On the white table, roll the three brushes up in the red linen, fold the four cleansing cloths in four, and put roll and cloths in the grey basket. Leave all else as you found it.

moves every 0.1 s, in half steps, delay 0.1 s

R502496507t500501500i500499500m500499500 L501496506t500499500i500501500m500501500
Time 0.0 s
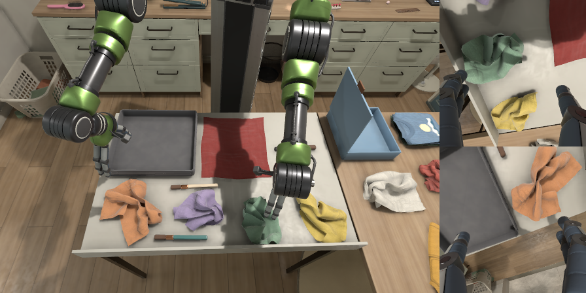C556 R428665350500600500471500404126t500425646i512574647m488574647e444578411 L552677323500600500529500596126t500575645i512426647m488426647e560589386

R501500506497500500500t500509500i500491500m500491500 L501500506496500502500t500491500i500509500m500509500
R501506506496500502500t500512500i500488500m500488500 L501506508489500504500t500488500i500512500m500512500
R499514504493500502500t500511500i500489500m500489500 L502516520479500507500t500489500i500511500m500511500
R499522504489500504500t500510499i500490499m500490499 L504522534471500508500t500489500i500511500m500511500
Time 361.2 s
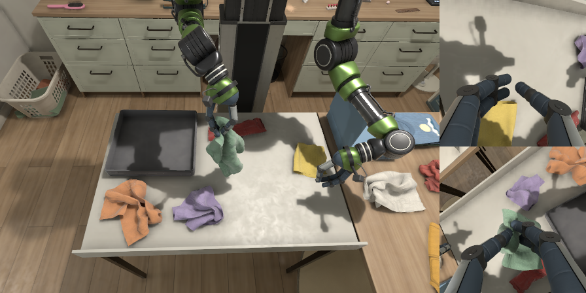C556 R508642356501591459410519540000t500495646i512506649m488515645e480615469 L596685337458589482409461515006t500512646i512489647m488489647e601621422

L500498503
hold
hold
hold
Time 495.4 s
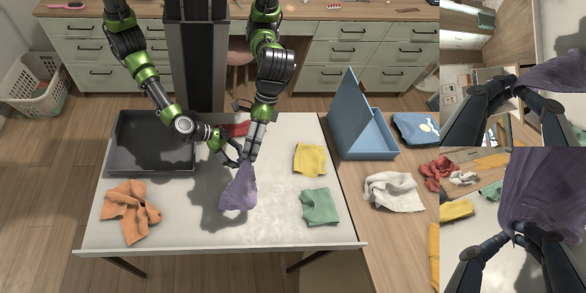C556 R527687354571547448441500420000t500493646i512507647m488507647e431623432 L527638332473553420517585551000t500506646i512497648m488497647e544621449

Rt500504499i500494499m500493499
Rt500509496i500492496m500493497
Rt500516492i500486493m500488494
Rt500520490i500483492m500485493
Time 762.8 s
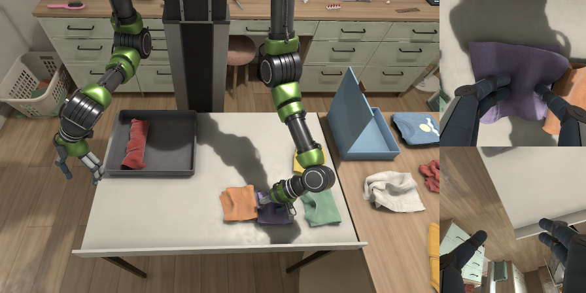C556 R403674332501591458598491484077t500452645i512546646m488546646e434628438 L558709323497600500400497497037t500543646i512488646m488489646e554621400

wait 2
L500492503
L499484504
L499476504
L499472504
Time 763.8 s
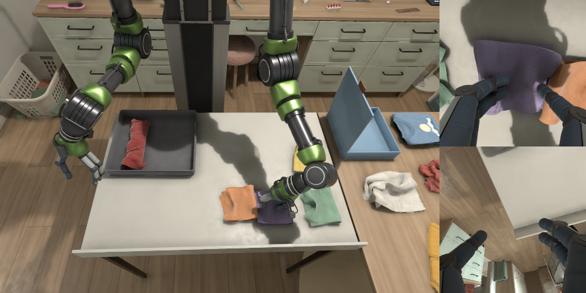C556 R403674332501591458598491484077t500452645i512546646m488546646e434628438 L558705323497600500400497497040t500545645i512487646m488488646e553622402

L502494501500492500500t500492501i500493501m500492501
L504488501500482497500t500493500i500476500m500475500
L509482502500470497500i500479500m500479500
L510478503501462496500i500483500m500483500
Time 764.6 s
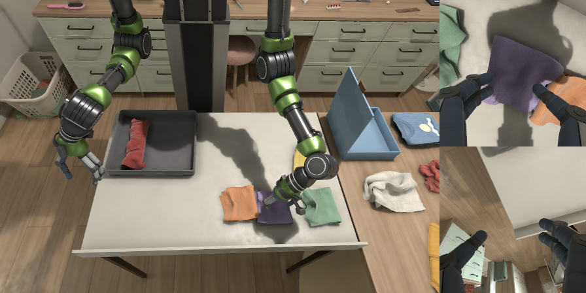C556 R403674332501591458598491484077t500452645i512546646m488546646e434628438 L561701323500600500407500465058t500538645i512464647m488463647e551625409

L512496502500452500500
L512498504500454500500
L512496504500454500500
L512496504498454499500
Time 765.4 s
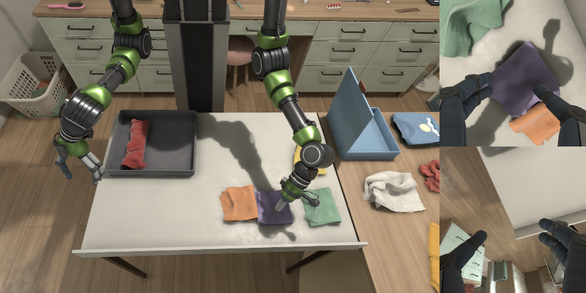C556 R403674332501591458598491484077t500452645i512546646m488546646e434628438 L564700323500600500435500424058t500538645i512463647m488463647e549627416

L507498501498454499500
L506500502498454499500
L506502502498452499500
L506504502500452500500
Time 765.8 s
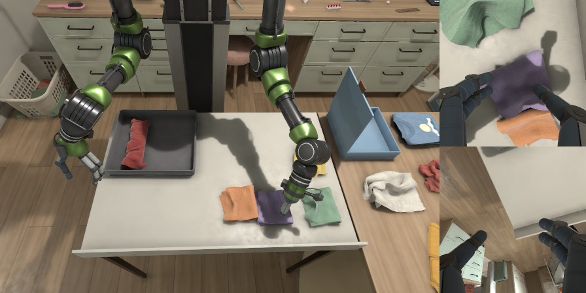C556 R403674332501591458598491484077t500452645i512546646m488546646e434628438 L566700323500600500461500408058t500538645i512463647m488463647e547627420

L504508501500452500500
L504510501500454500500
L503510502498456499500
L503510502498460499500
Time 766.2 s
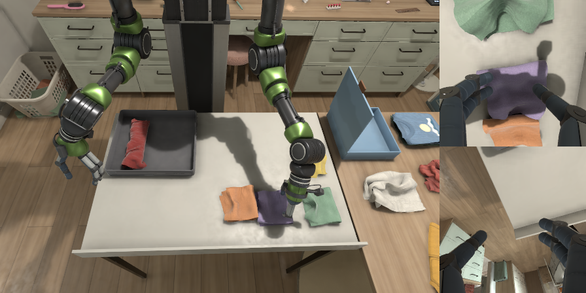C556 R403674332501591458598491484077t500452645i512546646m488546646e434628438 L567702323500600500486500401058t500538645i512463647m488463647e546628422

L502508501498468499500
L502504501500476500500
L499502502500486500500
hold
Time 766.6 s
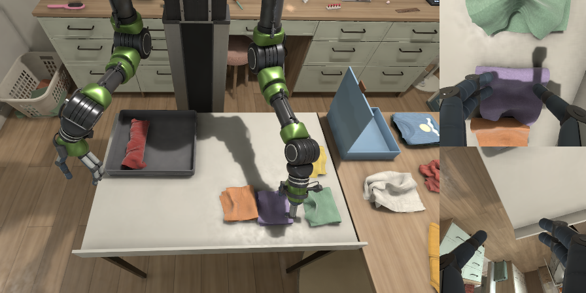C556 R403674332501591458598491484077t500452645i512546646m488546646e434628438 L567703323500600500501500400058t500538645i512463647m488463647e546628423

hold
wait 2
L503506502
L504514501
L506520502
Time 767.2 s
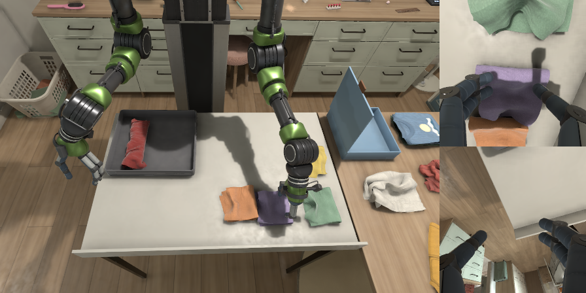C556 R403674332501591458598491484077t500452645i512546646m488546646e434628438 L567704323500600500503500400058t500538645i512463647m488463647e546628422

L504520501
hold
hold
L500502503
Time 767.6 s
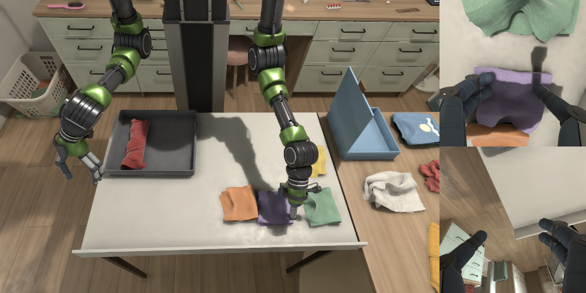C556 R403674332501591458598491484077t500452645i512546646m488546646e434628438 L568707323500600500503500400058t500538645i512463647m488463647e546628422

hold
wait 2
L499504502
L499512502
L497518500
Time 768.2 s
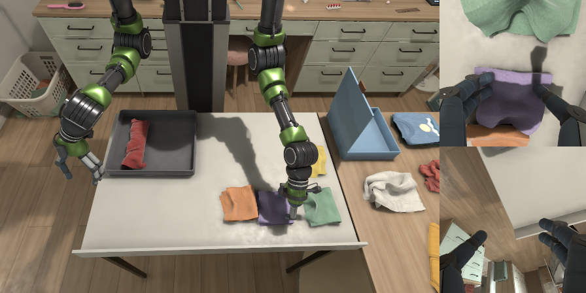C556 R403674332501591458598491484077t500452645i512546646m488546646e434628438 L568707323500600500503500400058t500538645i512463647m488463647e546628421

L497522500
L497520500
hold
L499510504i500499500
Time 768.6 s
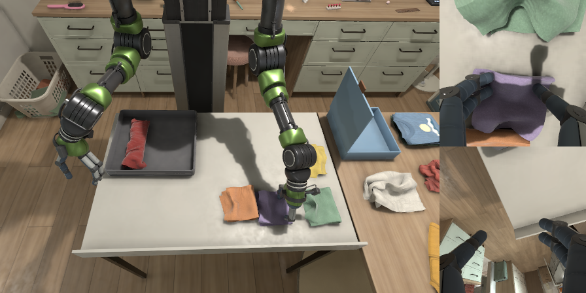C556 R403674332501591458598491484077t500452645i512546646m488546646e434628438 L568709323500600500503500400058t500538645i512464647m488463646e546627420

L500506503
hold
hold
hold
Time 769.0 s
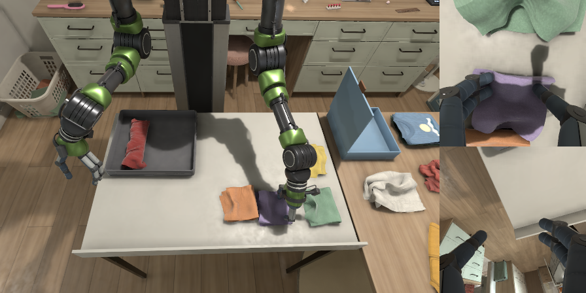C556 R403674332501591458598491484077t500452645i512546646m488546646e434628438 L568709323500600501503501400058t500538645i512463646m488463646e546627420

L499504504i500499500
Lm500500501
Lt500500501m500500502
Lt500496500i500503500m500504501
Lt500495500i500505500
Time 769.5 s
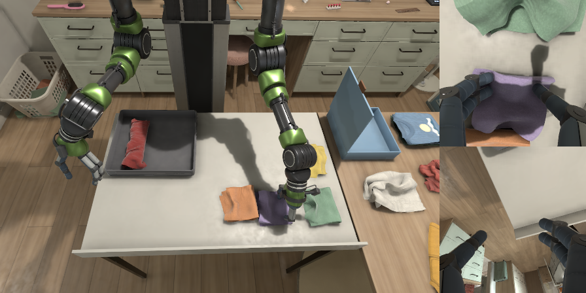C556 R403674332501591458598491484077t500452645i512546646m488546646e434628438 L568709323500600500503500400058t500538645i512463646m488463646e546627420

Lt500495500m500505500
Lt500495500i500505500m500505500
Lt500495500i500505500m500505500
Lt500495500i500505500
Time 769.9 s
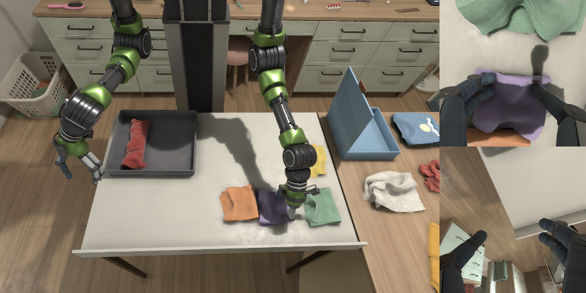C556 R403674332501591458598491484077t500452645i512546646m488546646e434628438 L567709323500600501503501400049t500532646i512467646m488465646e546627420

Lt500495500i500505500m500499500
Lt500495500i500505500
L500506503t500495500i500505500
Lt500495500i500505500
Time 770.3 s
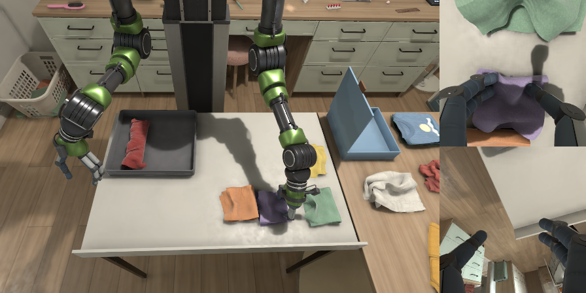C556 R403674332501591458598491484077t500452645i512546646m488546646e434628438 L567709323500600500503500400042t500527646i512471647m488465646e546627420

Lt500495500i500505500m500499501
L500504503500500500500t500494500i500505500
L500506503t500494500i500506500
Lt500494500i500506500
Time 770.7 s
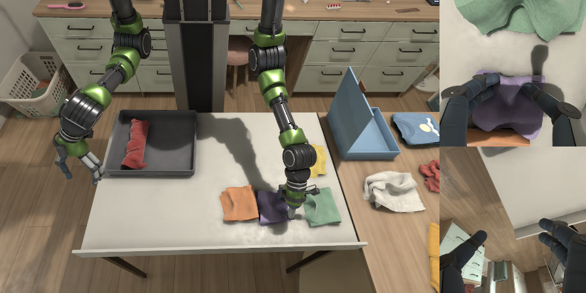C556 R403674332501591458598491484077t500452645i512546646m488546646e434628438 L567709323500600500503500400036t500523646i512473647m488465646e546627420

Lt500494500i500506500
Lt500494500i500507500
Lt500494499i500507499
Lt500493499i500508499
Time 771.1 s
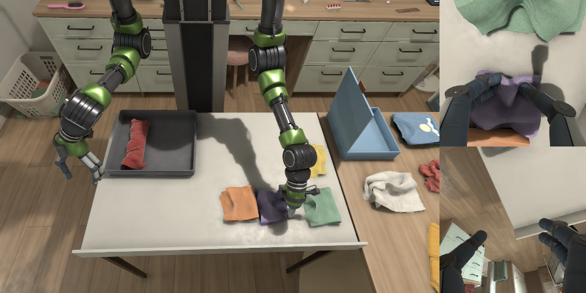C556 R403674332501591458598491484077t500452645i512546646m488546646e434628438 L567709323500600501503501400029t500517646i512476648m488466646e546627420

L500504503t500494500i500508499
Lt500495500i500503499
L500506503t500494500
Lt500493499
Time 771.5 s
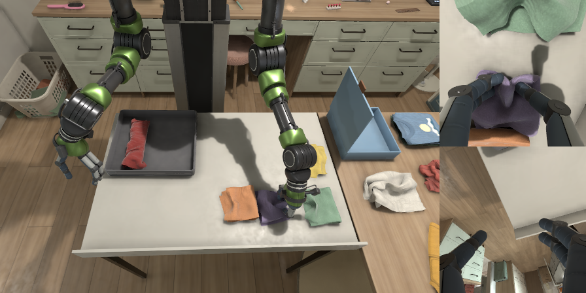C556 R403674332501591458598491484077t500452645i512546646m488546646e434628438 L568709323500600501503501400022t500512646i512479648m488466646e546627420

hold
L499504504t500494499
Lt500494500
L499506504t500496500m500500501
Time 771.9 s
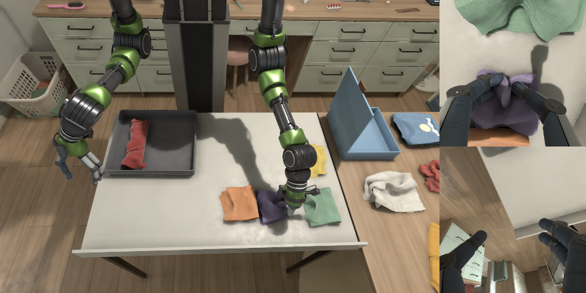C556 R403674332501591458598491484077t500452645i512546646m488546646e434628438 L567709323500600501503501400017t500506646i512478647m488466646e546627420

Lt500494497i500507498m500505500
Lt500488493i500513496m500511499
Lt500484490i500517494m500515497
Lt500487492i500514495m500513498
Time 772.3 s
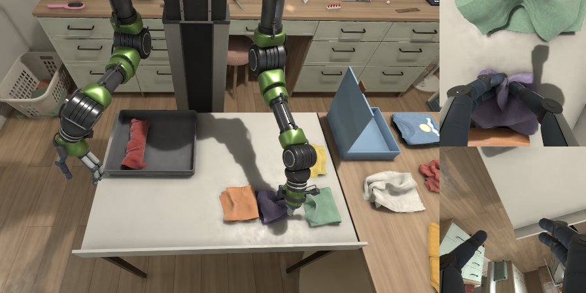C556 R403674332501591458598491484077t500452645i512546646m488546646e434628438 L567709323500600501503501400007t500500643i512482646m488469646e546627420

Li500513496
hold
Lt500489494m500507499
L502504501
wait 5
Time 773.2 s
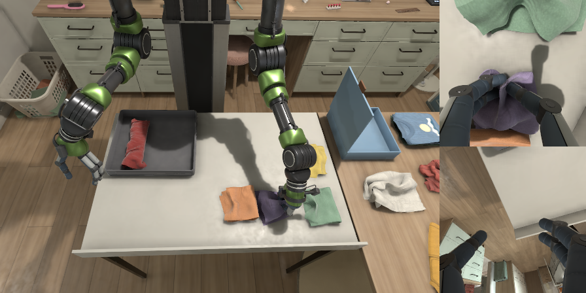C556 R403674332501591458598491484077t500452645i512546646m488546646e434628438 L567710323500600501503501400003t500498642i512482646m488475645e546627420

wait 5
L499490502
L499476502
L498456503497500500500
L495440506t500489494i500514496
L493428509m500505499
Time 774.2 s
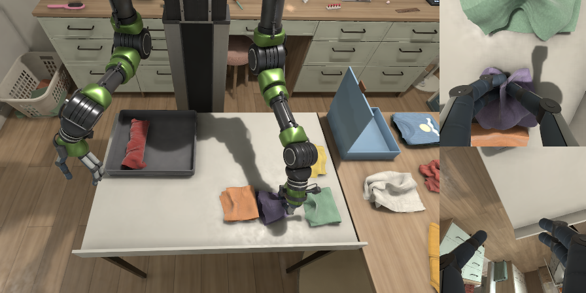C556 R403674332501591458598491484077t500452645i512546646m488546646e434628438 L567704323500600500503500400001t500498642i512483646m488477645e546628422

L491424508499504502500t500489494
L488424508500508500500t500488494m500505499
L487426510500514500500i500515495
L483426512500518500500m500505499
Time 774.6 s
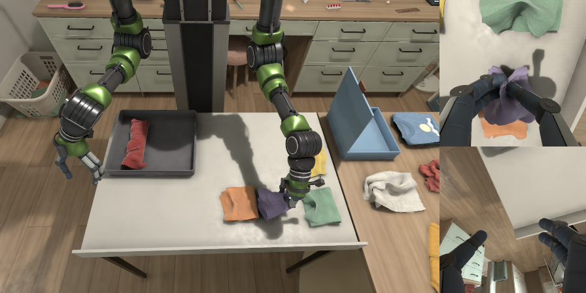C556 R403674332501591458598491484077t500452645i512546646m488546646e434628438 L566694324500600499500499400000t500498643i512482646m488478645e545628425

L479428517500522500500t500488493m500506499
L473432522500526500500
L470436525500528500500i500516495
L467442525500530500500
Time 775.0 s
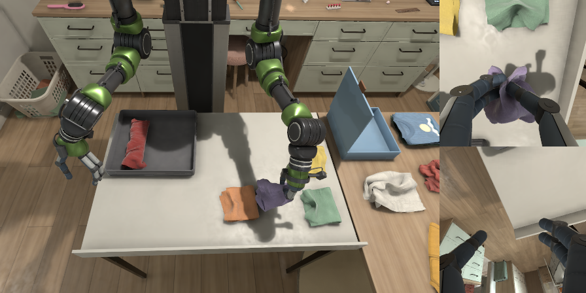C556 R403674332501591458598491484077t500452645i512546646m488546646e434628438 L561681327500600499486499401000t500497643i512482647m488478645e544628429

L467450525500530500500m500506498
L471462523500526500500
L478472518502520501500
hold
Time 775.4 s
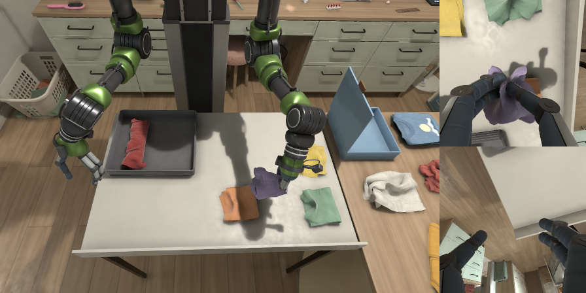C556 R403674332501591458598491484077t500452645i512546646m488546646e434628438 L557674331500600499472499404000t500497643i512482647m488478645e543628432

L494492508
hold
hold
hold
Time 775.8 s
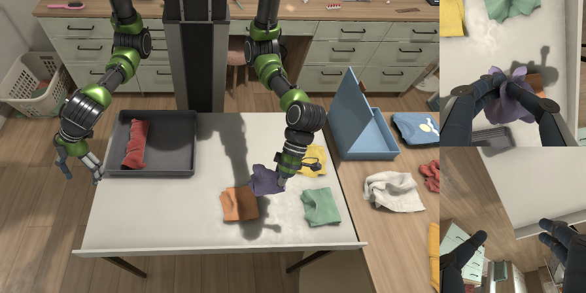C556 R403674332501591458598491484077t500452645i512546646m488546646e434628438 L556673332500600500469500405000t500497643i512482647m488478645e543628432

hold
hold
L484496508500508500500
L465492515500516500500
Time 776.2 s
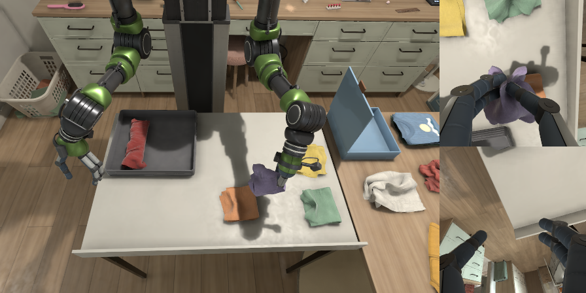C556 R403674332501591458598491484077t500452645i512546646m488546646e434628438 L556673332500600500468500405000t500497643i512482647m488478645e543628432

L439486528500524500500
L420484539500530500500
L410482543500536500500
L406482548500538500500
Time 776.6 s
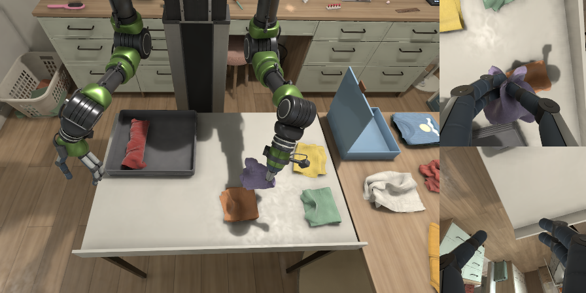C556 R403674332501591458598491484077t500452645i512546646m488546646e434628438 L544671337500600500454500411000t500497643i512482647m488478645e542628437

L406484548500538500500
L406486551499536502500
L406488551499536502500
L406488553500536503500
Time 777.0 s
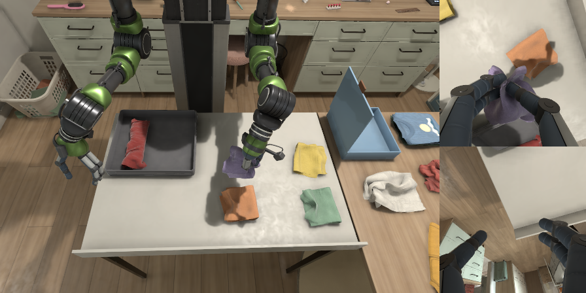C556 R403674332501591458598491484077t500452645i512546646m488546646e434628438 L529669344500600499437500423000t500497643i512482647m488478645e543628443

L408490555502536501500
L410492556502536501500
L408496557502534501500
L410498559500534500500
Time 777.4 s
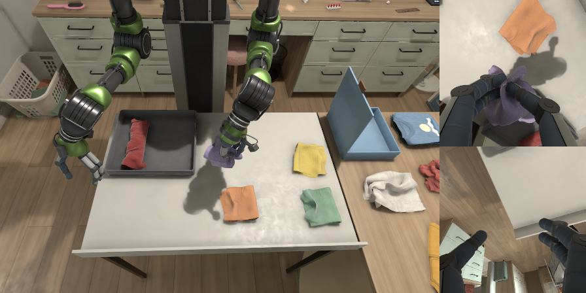C556 R403674332501591458598491484077t500452645i512546646m488546646e434628438 L514667353500600500422500437000t500497643i512482647m488479645e546627447

L411500560500534500500
L413500561499534502500
L413500561500532503500
L413500564500532503500
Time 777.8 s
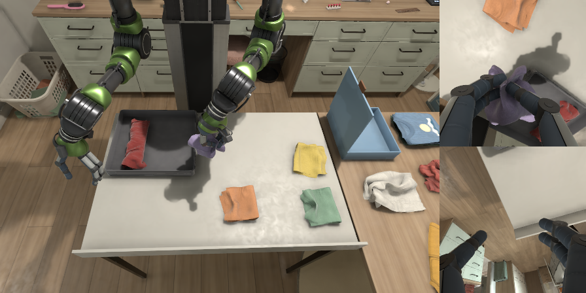C556 R403674332501591458598491484077t500452645i512546646m488546646e434628438 L501667361501600499413500451000t500497643i512482647m488479645e549627448

L415502565502532501500
L415502568502532501500
L417504569502532501500
L417504569502532501500
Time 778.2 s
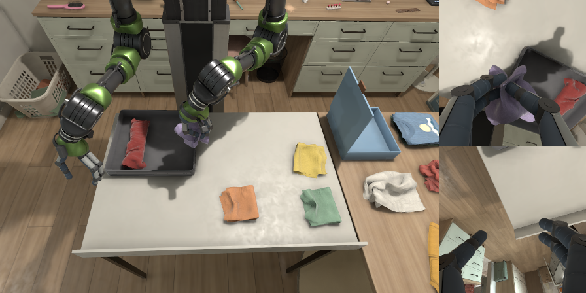C556 R403674332501591458598491484077t500452645i512546646m488546646e434628438 L485668373500600500405500469000t500497643i512482647m488479645e553627447

L420508569502532501500t500488493
L421510570502532501500
L424520570500530503500
L429532566500528503500
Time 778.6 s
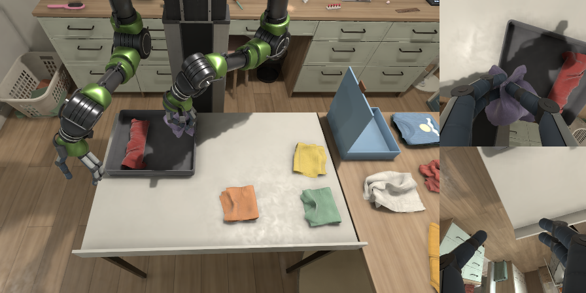C556 R403674332501591458598491484077t500452645i512546646m488546646e434628438 L474669382501600500401501485000t500497643i512482647m488479645e553627444

L444554548499522502500
L461570523500516500500
L477580487
L490580458
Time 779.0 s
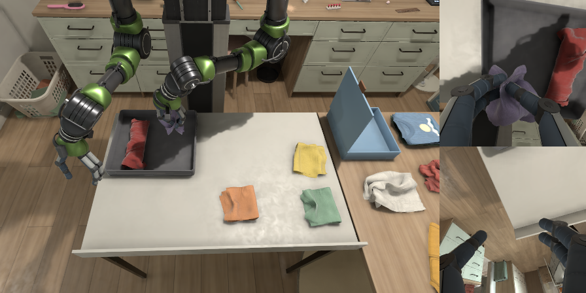C556 R403674332501591458598491484077t500452645i512546646m488546646e434628438 L465678389501600499400501497000t500497643i512482647m488479645e553628440

L498574435
L500566423
L501558422
L499552428
